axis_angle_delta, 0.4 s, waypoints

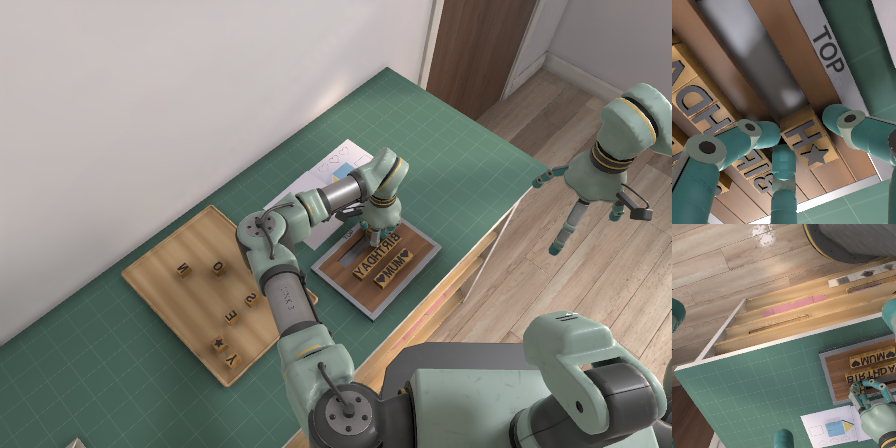R 423 -181 306, 0 0 -100, 0 100 0, 142, tips 0 -82 147, 71 41 147, -71 41 147. L 543 136 32, -1 -1 -100, 69 73 -2, 26, tips 0 40 147, 10 -6 147, -10 -6 147. Base. Camera -81 235 1046, 54 0 -84, 1 -100 1

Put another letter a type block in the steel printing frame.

right position: 0.0 0.0 0.0; rotation: -0.30 -0.95 0.01 0.1
left position: 0.0 0.1 0.7; gripper: 2.6; thumb: 0.0 0.0 0.0; index: 0.0 0.0 0.1; middle: 0.0 0.0 0.0
base: 0.0 0.0 0.0
